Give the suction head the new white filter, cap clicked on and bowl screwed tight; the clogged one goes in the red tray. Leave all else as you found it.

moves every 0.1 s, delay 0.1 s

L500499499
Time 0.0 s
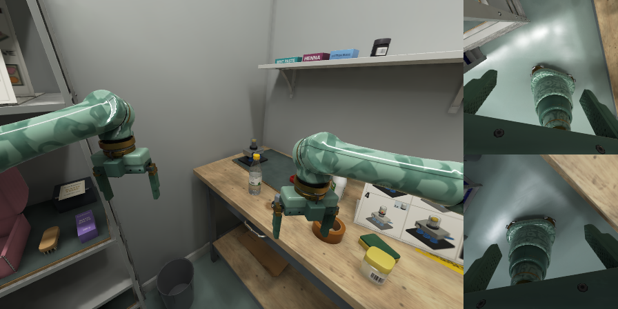C524 R540590328501600500600499505110e602541288 L434574341500600499600500504110e389535288 E503524

B501500498
R500499499 B504499492
L500500500 B507497483
B511495474
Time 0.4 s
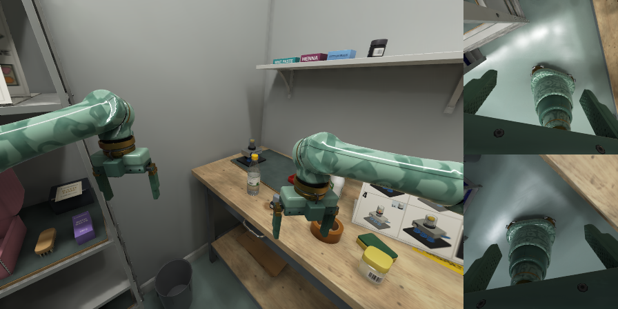C524 R540590328501600500600499505110e601541289 L435573341501600499600499504110e388535288 E503524

B515493466
B518492459
B520492454
B522491449
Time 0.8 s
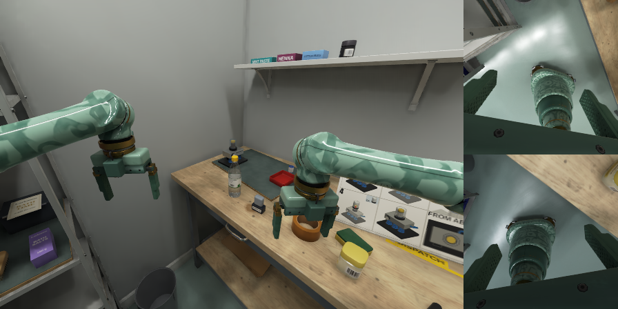C524 R540590328501600500600499505110e600541289 L434573341500600499600500504110e387535285 E503524

B524489445
B524489443
B524489443
B524489444
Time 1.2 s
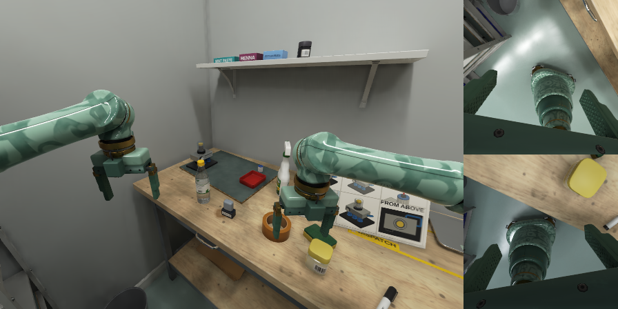C524 R540590327501600500600499505110e599541289 L434574341500600499600500504110e386535284 E503524

B524490446
B522491450
B520491455
B517492461
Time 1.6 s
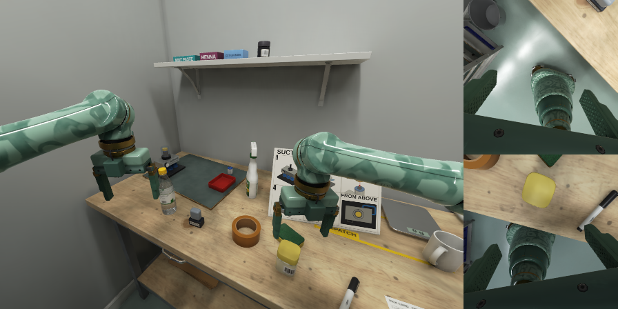C524 R540590327501600500600499505110e602541288 L434574341500600499600500504110e389535288 E503524

B514494469
B510496477
B506497485
hold
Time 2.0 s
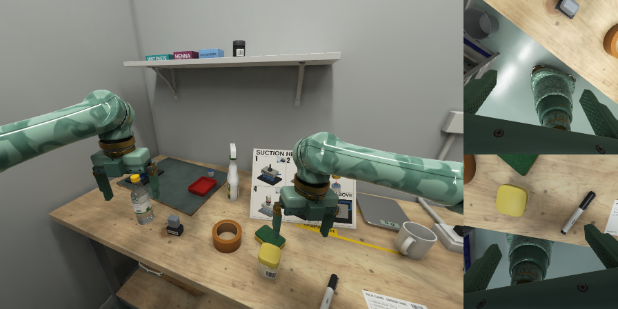C524 R540590327500600500600500505110e601541288 L434574341500600499600500504110e388535287 E503524

hold
hold
hold
hold
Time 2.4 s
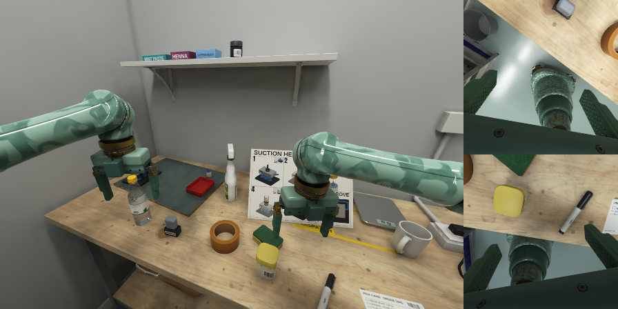C524 R540590328501600500600499505110e602541288 L434573341500600499600500504110e389535289 E503524

hold
hold
hold
R500497499e500494499 L500497499
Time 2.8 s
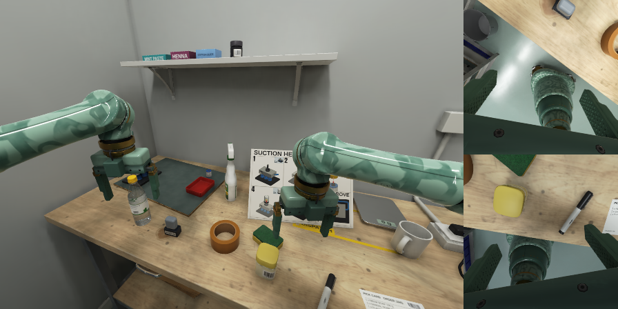C524 R540590328501600500600499505110e602541288 L434573341500600499600500504110e389535288 E503524

R500491499e499482497 L500491499e501485497
R500482499e498469495 L500482499e501472494
R500475498e497463494 L500475498e502465494
R500471498e497461494 L500471498e503464494
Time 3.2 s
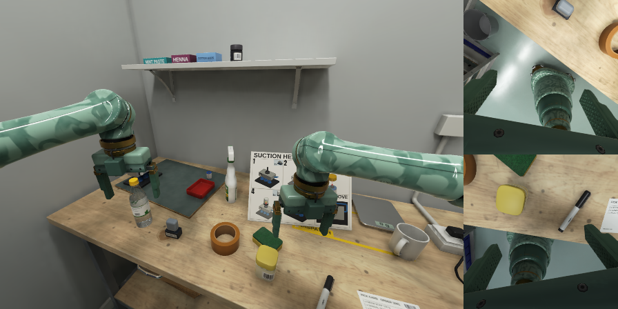C524 R540590329501600500600499505110e601539288 L434573343500600499600500504110e389534289 E503524

R500470500e496462494 L500469499e504465495
R499475500e497469496 L500474500e503471496
R500478500e497473496 L500478500e503475497
R500482500e498477497 L500482500e502479498
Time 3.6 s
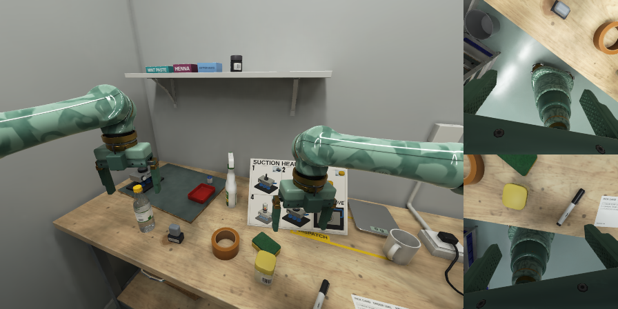C524 R540588331501600500600499505110e600533289 L435571345500600499600500504110e391529289 E503524

R500484500e498478497 L500484500e502479498
R500488500e498480498 L500488500e501481498
Re499488499 Le501490500
L500499500
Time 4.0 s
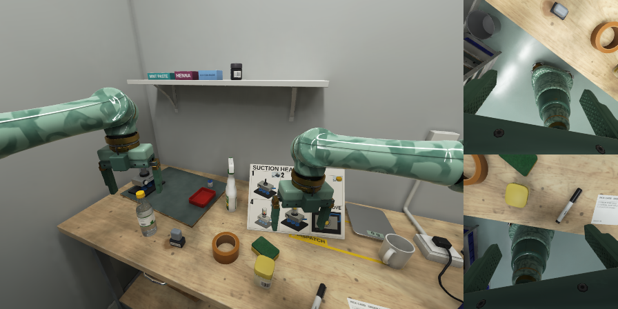C524 R540590333501600500600499505110e599531289 L435573347500600499600500504110e392528290 E503524

hold
hold
hold
B500501499
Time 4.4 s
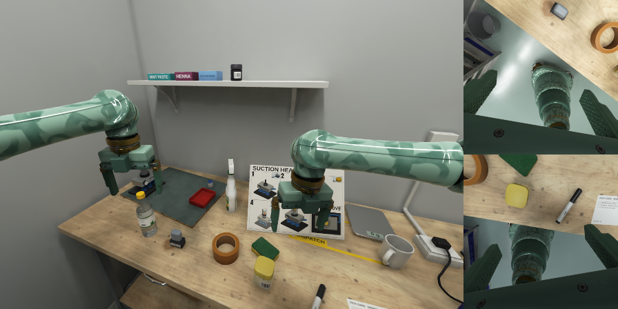C524 R540591333501600500600499505110e599530289 L435574347500600499600500504110e392528290 E503524

B502505494
B506512485
B510520474
B513528463
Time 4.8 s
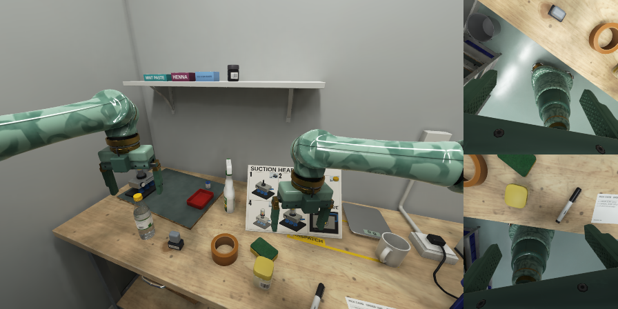C524 R540590333501600500600499505110e599530290 L434573347500600499600500504110e391528289 E503524

B517536454
B521542446
B524548439
B526552433
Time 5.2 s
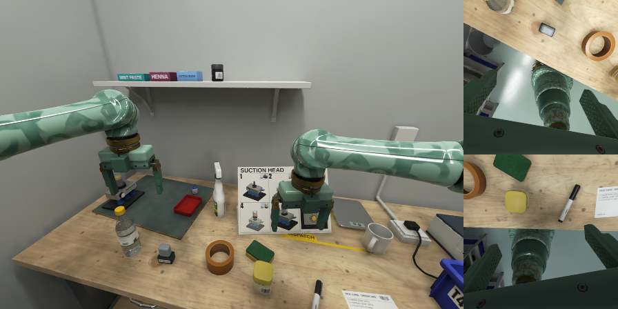C524 R540590333501600500600499505110e600530291 L435574347500600499600500504110e392528287 E503524

B528555429
B529557426
B530559425
B530558425
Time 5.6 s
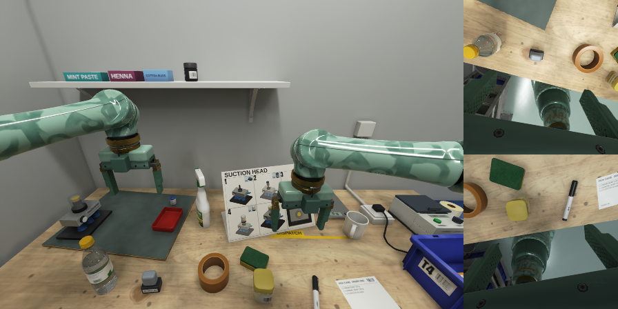C524 R540591333501600500600499505110e600530291 L435574347500600499600500504110e393528286 E503524

B529556427
B527554431
B525550436
B522545443
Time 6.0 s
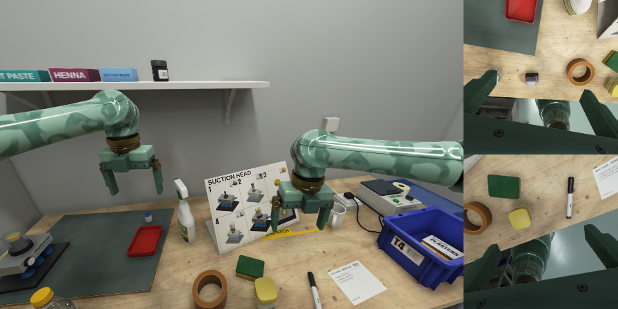C524 R541591333501600500600499505110e600530290 L435574347501600499600500504110e393528286 E503524

B519539450
B515532459
B512524469
B508516480
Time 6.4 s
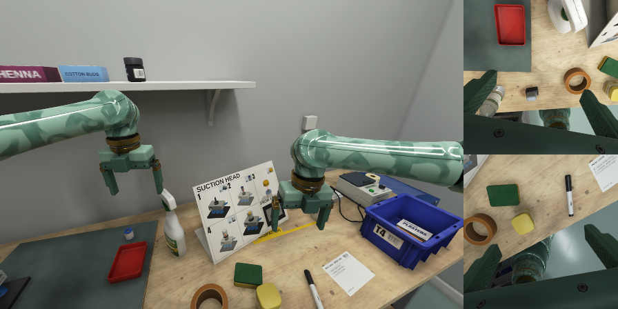C524 R541591333501600500600499505110e600530289 L435574347501600499600499504110e393527288 E503524

B503508490
hold
hold
hold
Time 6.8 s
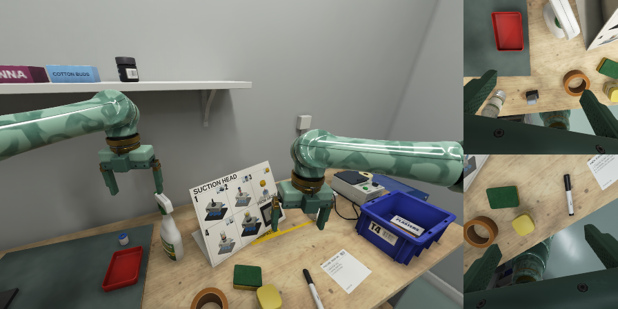C524 R540591333501600500600499505110e599530289 L435574347500600499600500504110e392528290 E503524

hold
hold
E512504
E538511
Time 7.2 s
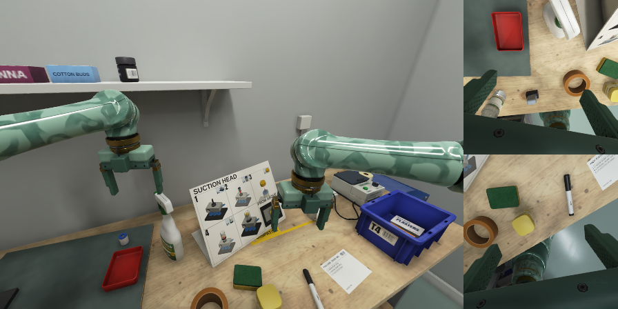C524 R541591333501600500600499504110e599530289 L435574347500600499600500504110e392528290 E503524

E572520
E605529
E629536
E642540
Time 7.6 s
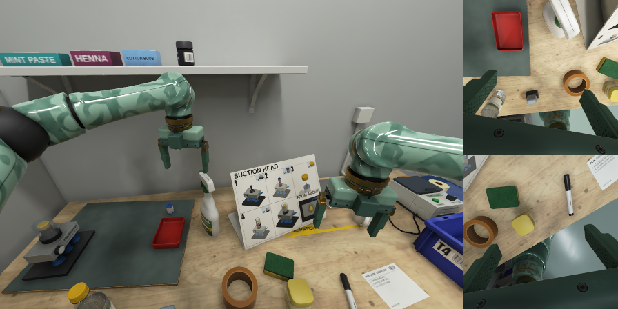C529 R571589316501600500597499474110e613528256 L474572361500600499596500474110e416526320 E520529

E640540
E625535
E597527
E560517
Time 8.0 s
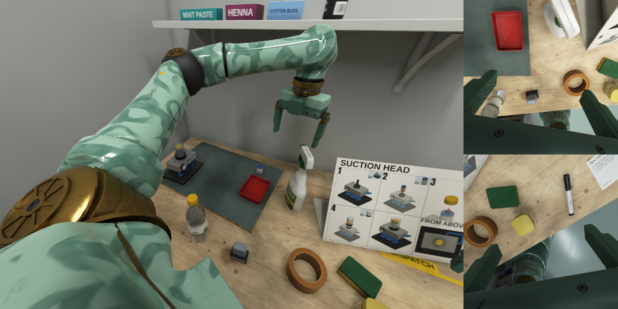C538 R608585263501600499567499426110e611525190 L551568354500600499567500425110e480522351 E553538

hold
hold
hold
hold
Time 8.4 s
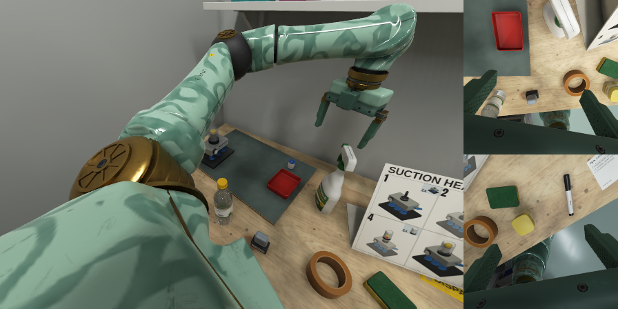C540 R612584247501600499555499417110e604524174 L569567345499600499555500416110e498521353 E562540

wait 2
L494502505500504500500
L486505511500510500497
L474509520500518500500
L465512529500525500494
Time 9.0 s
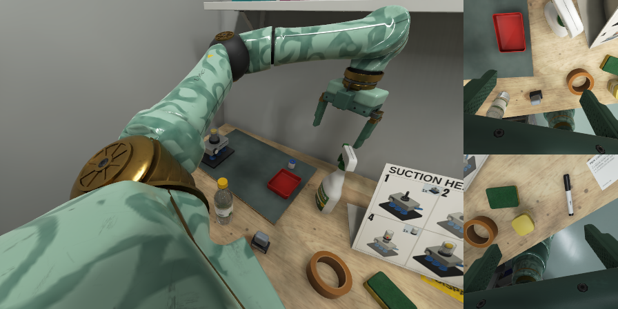C541 R612584247501600499555499416110e604524174 L567568347499600499549500413110e496522354 E562541

L460515534500529500500
L459516534501531501500
L458515534501531501500
L458515534500531501495
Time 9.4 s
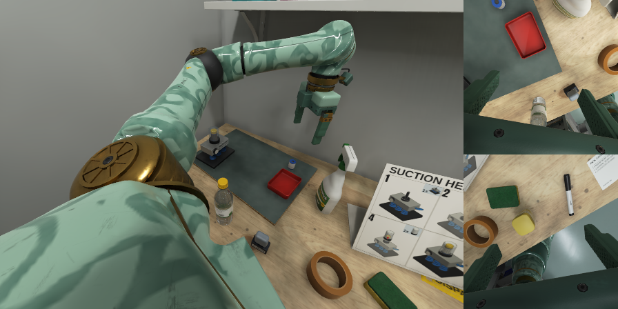C541 R612584247501600499555499416110e604524174 L551574360500600500510500401104e481531359 E562541

L458516535500531500500
L458516534500531500500
L458515534501531500500
L459515534501531501495
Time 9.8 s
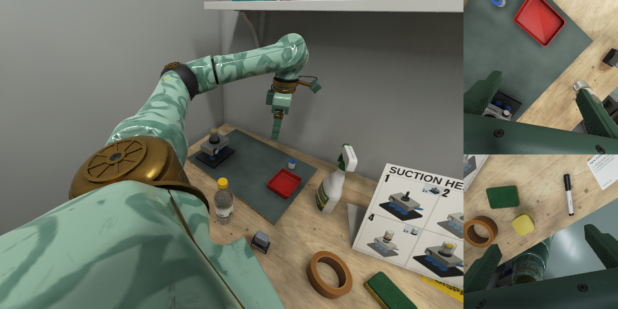C541 R612584247501600499555499416110e604524174 L534581375500600499465500406099e464538360 E562541

L459516534500531501500
L458516535500531500500
L458516535501531500500
L458515534501531500496
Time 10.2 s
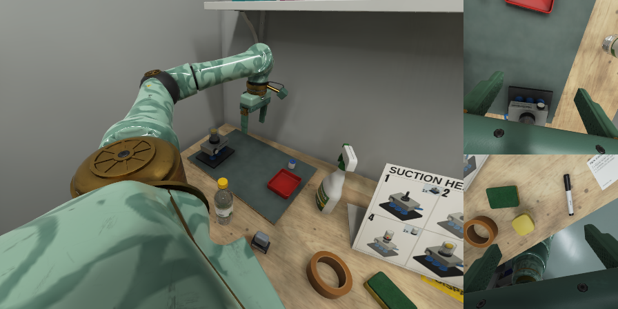C541 R612584247501600499555499416110e604524174 L516587389500600499428500431094e452541358 E562541

L459515534500531500500
L459515534500531500497
L459516534501532500500
L459516534501532500500
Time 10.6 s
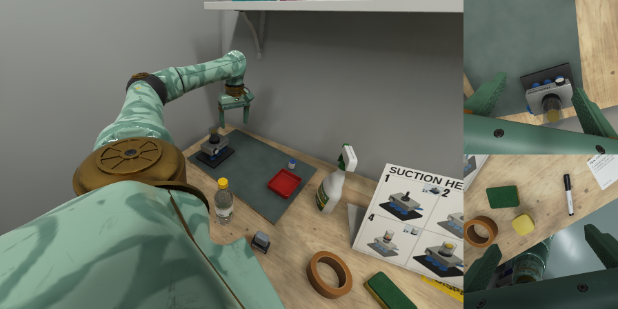C541 R612584247501600499555499416110e604524174 L499594404500600499405500469087e446542356 E562541

L459515533501530500500
L462514531501528500497
L472510524501522500500
L483507515501515500500
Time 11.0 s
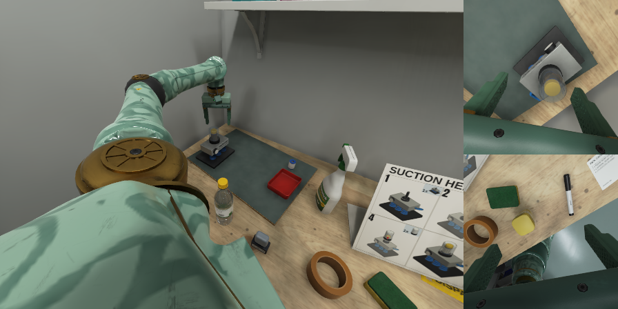C541 R612584247501600499555499416110e604524174 L482600418500600499401500513084e446543356 E562541

L492503507
hold
L500499500500500500500
hold
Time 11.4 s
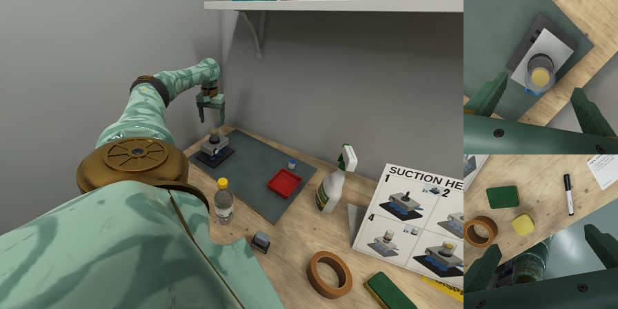C541 R612584247501600499555499416110e604524174 L477602423500600500403500526084e447544356 E562541

hold
hold
hold
L501499499
hold
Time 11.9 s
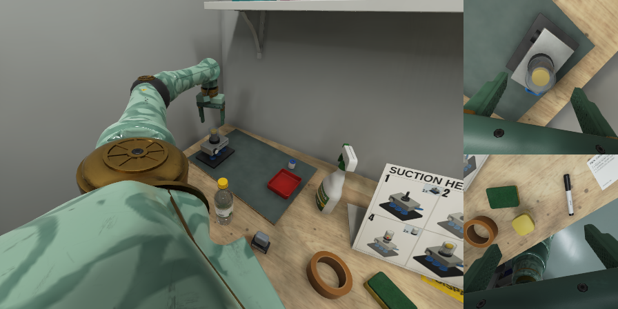C541 R612584247501600499555499416110e604524174 L477602423500600500403500526084e448544357 E562541

hold
hold
L500505502500500500489
L500511505500500500484
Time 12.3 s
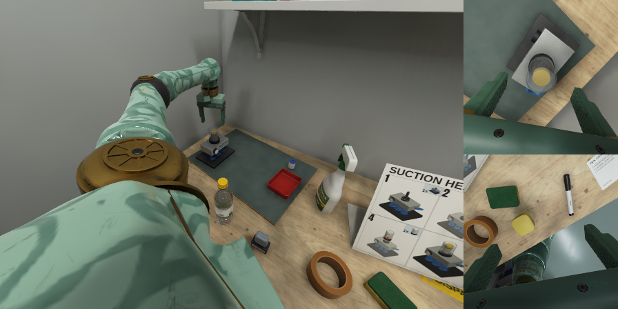C541 R612584247501600499555499416110e604524174 L477603423500600500403500526077e448544357 E562541

L500518505
L500522503
L500524501
L500525500
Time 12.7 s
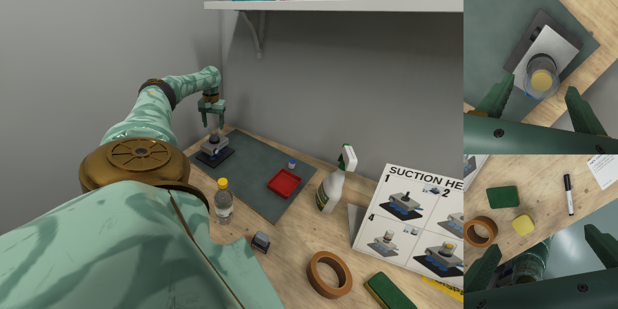C541 R612584247501600499555499417110e604524174 L477612424500600499403500526068e452546358 E562541

L500525500
L500524500e507504501
L499520500
L499514500
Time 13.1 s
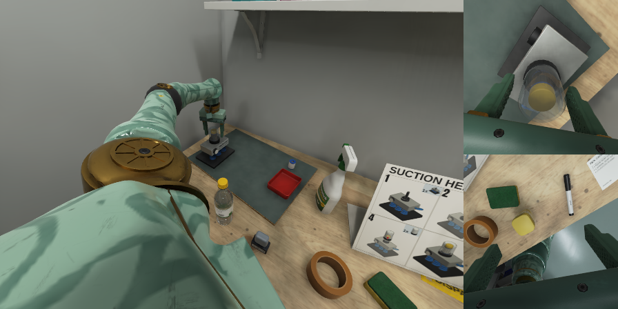C541 R612584247501600499555499416110e604524174 L477621424500600500403500526068e454549358 E562541

hold
L500502500
hold
hold
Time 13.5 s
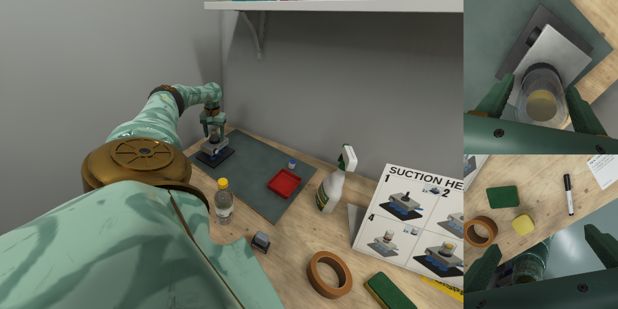C541 R612584247501600499555499416110e604524174 L477624424500600500403500526068e456550358 E562541

hold
L499499499500500500460
L499499499500500500460
L500499500500500500460
L501499500500500500490
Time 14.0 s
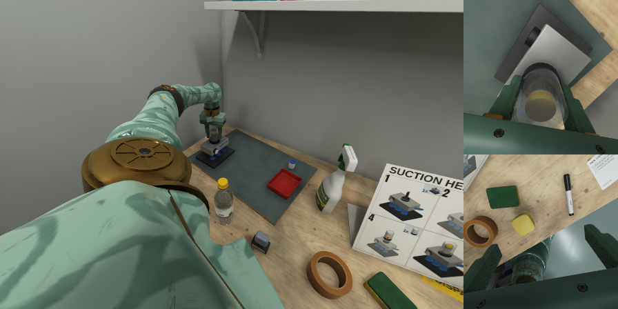C541 R612584247501600499555499416110e604524174 L477624424500600500403500526049e455550358 E562541

L501499500500500500490
L501499499500500500490
hold
hold
hold
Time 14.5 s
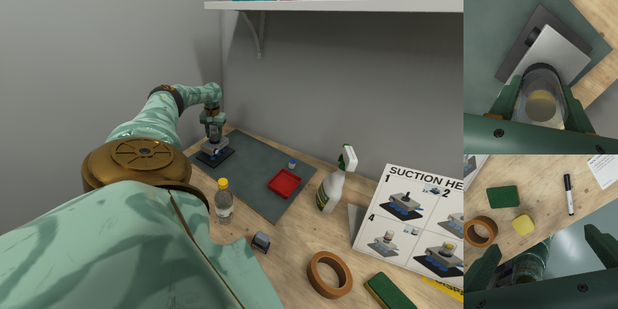C541 R612584247501600499555499416110e604524174 L477624424500600500404500526049e455550358 E562541

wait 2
L501499500500487500500
L501500500500475500500
L501500500500471500500
L501500500500473500500
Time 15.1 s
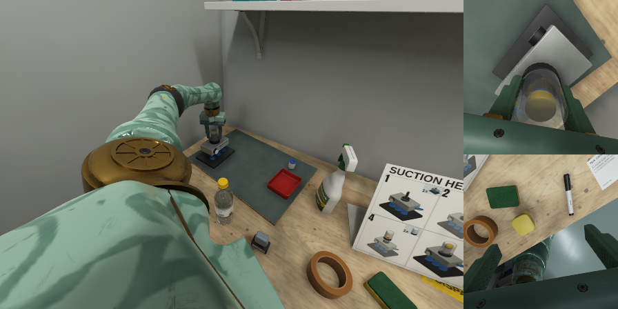C541 R612584247501600499555499416110e604524174 L477624425500600500401500510049e456550358 E562541

L501500500500476500500
L501500500500479500500
L501500500500487500500
hold
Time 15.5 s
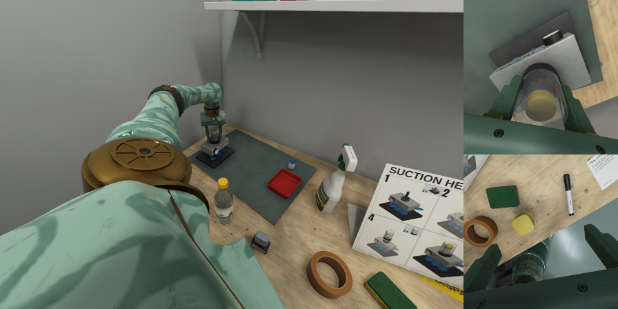C541 R612584247501600499555499416110e604524174 L477624425500600500403500476049e456550358 E562541

L501500500500499500500
hold
L501500500500497500500
L501500500500483500500
